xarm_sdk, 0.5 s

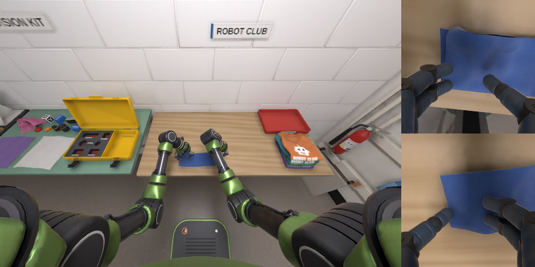R 537 -116 55, 1 0 -100, -5 100 0, 36, tips 0 -27 145, 12 26 146, -12 26 147. L 530 107 54, 0 0 -100, 5 -100 0, 36, tips 0 27 145, 12 -26 146, -12 -26 146. Base. Head 0 52. Camera 109 0 856, 61 0 -79, 0 -100 0
right.set_servo_cartesian([536.5, -115.9, 54.6, -179.9, 0.3, -177.4])
right.set_gripper_position(243)
right.move_thumb(0.0, -27.0, 145.4)
right.move_index(11.5, 26.0, 146.4)
right.move_middle(-11.5, 26.3, 147.0)
left.set_servo_cartesian([530.0, 106.5, 54.1, -179.9, 0.2, 2.9])
left.set_gripper_position(243)
left.move_thumb(0.0, 27.0, 145.1)
left.move_index(11.5, -26.1, 146.4)
left.move_middle(-11.5, -26.2, 146.3)
base.move(0.0, 0.0, 0.0)
head.move(0.1, 52.0)

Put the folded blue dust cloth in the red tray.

right.set_servo_cartesian([537.4, -114.5, 41.1, -179.9, -0.3, -177.9])
right.set_gripper_position(244)
right.move_thumb(0.0, -27.5, 145.4)
right.move_index(11.5, 26.1, 146.4)
right.move_middle(-11.5, 26.4, 147.0)
left.set_servo_cartesian([531.9, 106.8, 40.1, -179.9, -0.3, 2.3])
left.set_gripper_position(244)
left.move_thumb(0.0, 27.1, 145.0)
left.move_index(11.5, -26.2, 146.3)
left.move_middle(-11.5, -26.3, 146.2)
head.move(0.1, 52.1)
